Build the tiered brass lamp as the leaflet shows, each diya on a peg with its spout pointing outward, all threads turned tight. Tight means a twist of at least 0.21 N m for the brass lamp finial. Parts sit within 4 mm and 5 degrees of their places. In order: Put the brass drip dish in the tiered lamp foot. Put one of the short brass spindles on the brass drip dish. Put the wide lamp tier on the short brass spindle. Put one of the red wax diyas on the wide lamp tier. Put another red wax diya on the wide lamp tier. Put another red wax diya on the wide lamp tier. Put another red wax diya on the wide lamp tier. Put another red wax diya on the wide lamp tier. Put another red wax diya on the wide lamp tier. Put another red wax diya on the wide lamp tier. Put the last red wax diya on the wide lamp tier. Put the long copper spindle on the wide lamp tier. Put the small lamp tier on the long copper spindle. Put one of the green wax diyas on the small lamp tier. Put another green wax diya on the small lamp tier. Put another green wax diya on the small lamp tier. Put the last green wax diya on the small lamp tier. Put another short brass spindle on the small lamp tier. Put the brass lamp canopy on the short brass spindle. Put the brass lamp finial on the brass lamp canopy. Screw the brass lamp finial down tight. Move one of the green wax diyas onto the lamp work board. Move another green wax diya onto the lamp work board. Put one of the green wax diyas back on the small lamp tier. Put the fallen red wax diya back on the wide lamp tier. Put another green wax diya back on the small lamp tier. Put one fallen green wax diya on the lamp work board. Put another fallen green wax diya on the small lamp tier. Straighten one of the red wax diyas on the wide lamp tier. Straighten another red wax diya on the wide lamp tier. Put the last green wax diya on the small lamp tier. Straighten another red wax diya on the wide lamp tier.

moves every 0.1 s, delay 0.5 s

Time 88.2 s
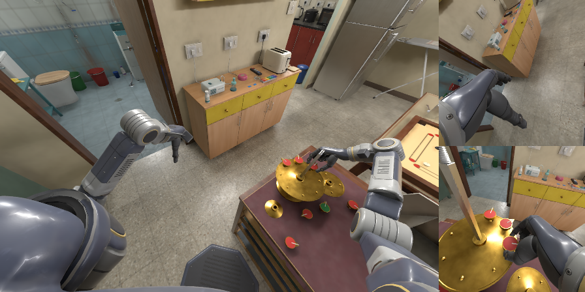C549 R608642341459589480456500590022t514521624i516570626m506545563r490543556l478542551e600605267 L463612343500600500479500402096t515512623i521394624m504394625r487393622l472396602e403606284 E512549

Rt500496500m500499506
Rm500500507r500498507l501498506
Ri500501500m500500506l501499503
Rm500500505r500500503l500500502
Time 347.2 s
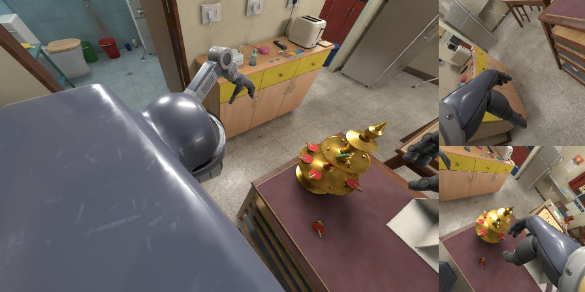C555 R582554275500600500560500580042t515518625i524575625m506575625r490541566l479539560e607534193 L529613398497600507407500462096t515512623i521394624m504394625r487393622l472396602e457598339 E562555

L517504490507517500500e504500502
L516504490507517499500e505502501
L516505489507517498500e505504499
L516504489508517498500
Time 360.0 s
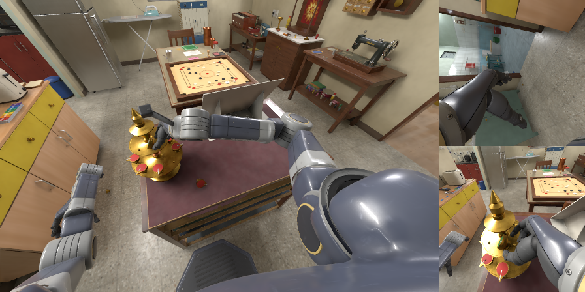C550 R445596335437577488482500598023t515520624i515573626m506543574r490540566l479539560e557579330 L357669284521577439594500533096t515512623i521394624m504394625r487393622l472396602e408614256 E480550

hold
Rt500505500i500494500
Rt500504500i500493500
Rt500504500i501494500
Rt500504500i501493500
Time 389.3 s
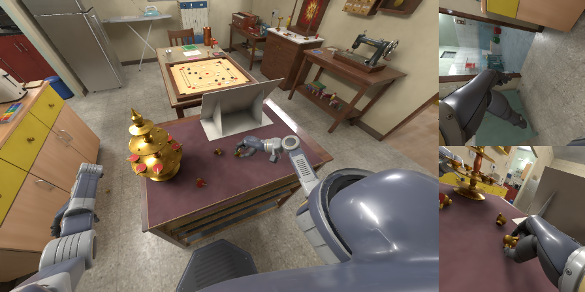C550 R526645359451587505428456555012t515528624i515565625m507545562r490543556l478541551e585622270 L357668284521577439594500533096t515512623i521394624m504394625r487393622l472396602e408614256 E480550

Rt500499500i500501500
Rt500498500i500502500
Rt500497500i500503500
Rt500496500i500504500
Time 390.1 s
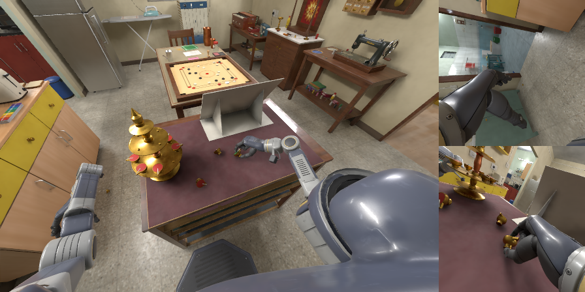C550 R526645359451587505428457555015t515526624i515567625m507545562r490543556l478541551e585622270 L357669284521577439594500533096t515512623i521394624m504394625r487393622l472396602e408614256 E480550

R500498499m499501505r500499505
R501489499r500499505
R502479499r500500502l500500502
R502477499500503499500r500500501
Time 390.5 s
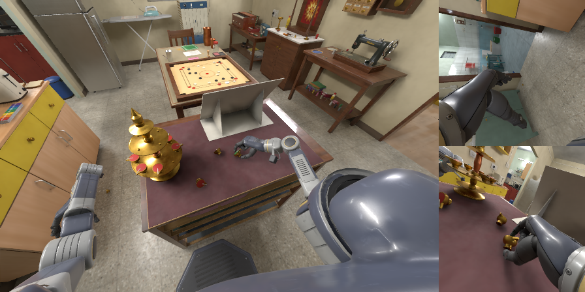C550 R526645359451587505428457555021t515521624i515572625m507543569r490541560l478540554e585622270 L357669284521577439594500533096t515512623i521394624m504394625r487393622l472396602e408614256 E480550

R501479499498506498500t500503500i500498500m500500501
R499484499497510498500t500511500i500490500
R498489500496513497500t500511500e503499495
R497493500495516497500t500511500i500490500e502499495
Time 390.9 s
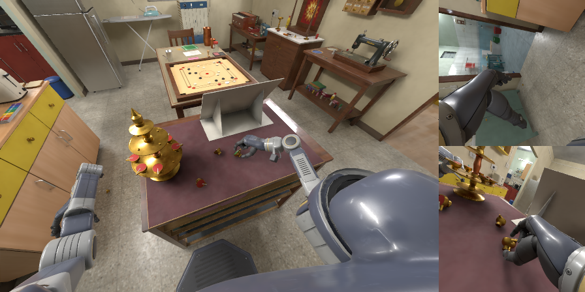C550 R526642359451587505428457555022t515521624i515573625m506544573r490540565l479539558e585622270 L357669284521577439594500533096t515512623i521394624m504394625r487393622l472396602e408614256 E480550

R497494500495517496500t500501500i500499500
R496495500494517497500t501505499i501495499m500500499r500500499l500500499
R496496501494517498500t500502500i500496500m501500500r500500501l500500501
R496496501494517498500i500497500m501500500
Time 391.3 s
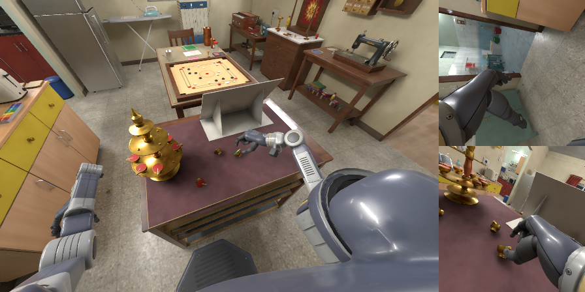C550 R526634359454589507434461564014t515527624i515568625m506543574r490540566l479539559e587621269 L357669284521577439594500533096t515512623i521394624m504394625r487393622l472396602e408614256 E480550

R497496501494517498500i500498501m500500501r500500501l500500501
R497496501494517498500t500503499i500498499m499500500r500500499
R497497500494518499500t500501500i500499500r500500499
R498497501494518500500t500504499i500497499
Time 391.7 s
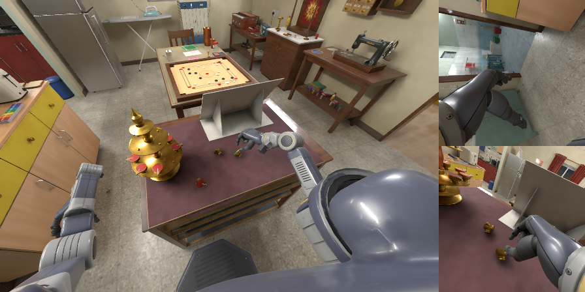C550 R525632360461592510450470581004t515533624i516562625m506544574r490540565l479539559e587621267 L357669284521577439594500533096t515512623i521394624m504394625r487393622l472396602e408614256 E480550

R498498501495518500500t501508498i501493498m500500497r500500498l501500498e491503510
R498500501495518500500t500499501i500501501m501500500r500500501l501500500
R498501500495518501500t500501500i500499500r499500500l500500499
R497502500496518502500t499495501i499504501m500500502r500500501l500500501
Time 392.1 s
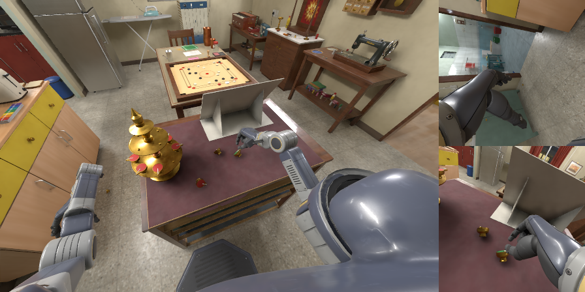C550 R523630360467594511472479594000t515536624i516558625m506543574r490540566l478539560e583623269 L357669284521577439594500533096t515512623i521394624m504394625r487393622l472396602e408614256 E480550

R497503501497518502500
R498503501497518501500i500502501
R499504501497518501500
R498504500497518502500e493499512
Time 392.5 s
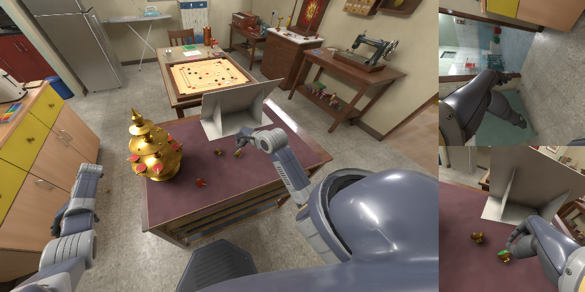C550 R523630361469594512499487599000t516539624i516556625m506543573r490540565l479539559e579625272 L357669284521577439594500533096t515512623i521394624m504394625r487393622l472396602e408614256 E480550

R498504500497518502500e494498513
R498503501498518502500e493498514
R498503501498518503500
R499503500498515502500
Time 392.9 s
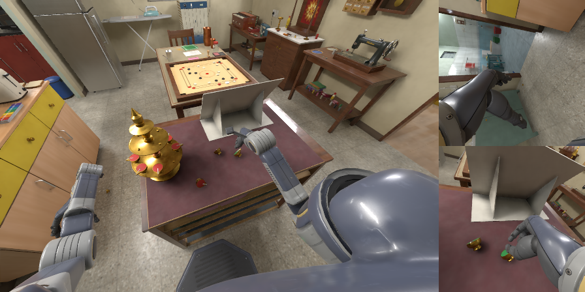C550 R522632362471594516529493595000t515535624i516558626m506544574r490540566l479539560e572627277 L357669284521577439594500533096t515512623i521394624m504394625r487393622l472396602e408614256 E480550

R499502500499511501500
R500501500500506501500
R500500499
hold
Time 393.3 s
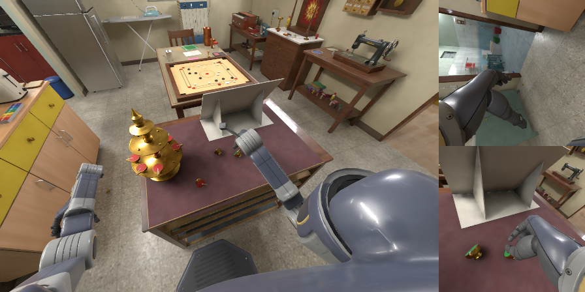C550 R521634363472594520551497586000t515535624i516558626m506544574r490540566l479539560e570627280 L357669284521577439594500533096t515512623i521394624m504394625r487393622l472396602e408614256 E480550

hold
hold
hold
R500500499
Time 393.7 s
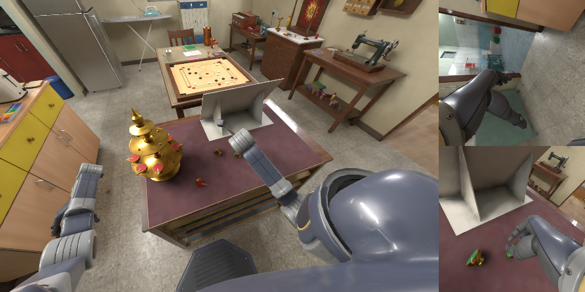C550 R520634363473594522563499578000t515535624i516558626m506544574r490540566l479539560e567626284 L357669284521577439594500533096t515512623i521394624m504394625r487393622l472396602e408614256 E480550

hold
R500500499
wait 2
R501509499
R503517499
R505516498
R506511496500500500500e500504489
R507505494
R507499494
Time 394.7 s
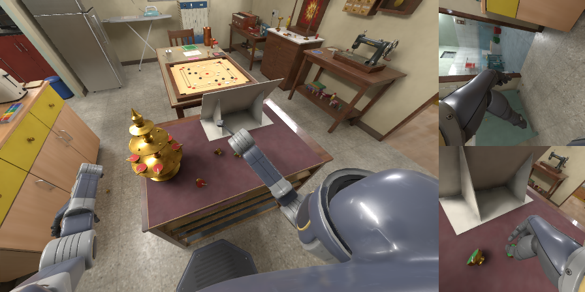C550 R520635363473594522563499578000t515535624i516558626m506544574r490540566l479539560e567626284 L357669284521577439594500533096t515512623i521394624m504394625r487393622l472396602e408614256 E480550

R507497493
R508497493
R508497493
R508498493
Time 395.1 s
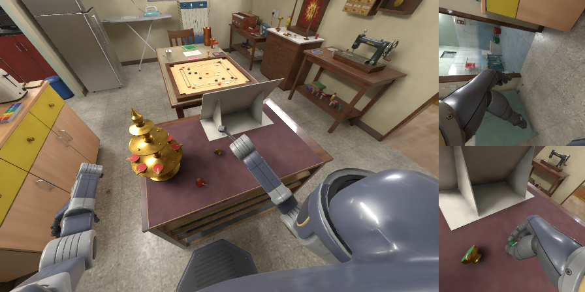C550 R522641362473594522563500578000t515535624i516558626m506544574r490540566l479539560e566629278 L357669284521577439594500533096t515512623i521394624m504394625r487393622l472396602e408614256 E480550

R509499494
R508500493
R508499493
R508498493
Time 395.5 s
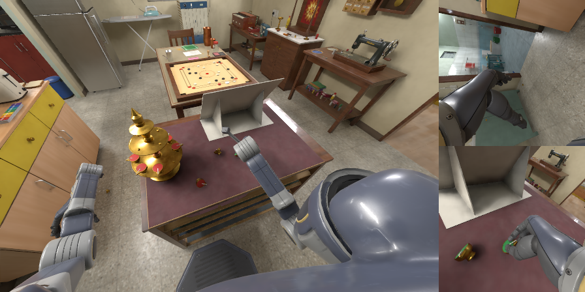C550 R525640360473594522563500578000t515535624i516558626m506544574r490540566l479539560e565630273 L357669284521577439594500533096t515512623i521394624m504394625r487393622l472396602e408614256 E480550

R508499493
R508499493
R508499493
R508498493
